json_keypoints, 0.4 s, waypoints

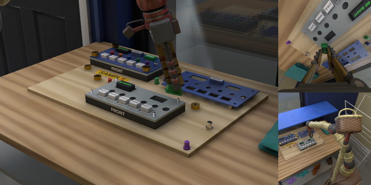R 673 278 103, 19 -15 -97, 46 89 -5, 19. Base. Camera -6 -603 589, 49 76 -42, 83 -55 -3
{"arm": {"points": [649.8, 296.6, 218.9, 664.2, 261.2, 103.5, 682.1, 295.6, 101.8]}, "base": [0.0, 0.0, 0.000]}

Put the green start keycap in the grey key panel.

{"arm": {"points": [620.2, 366.7, 204.3, 631.1, 313.0, 96.3, 661.0, 325.2, 98.1]}}
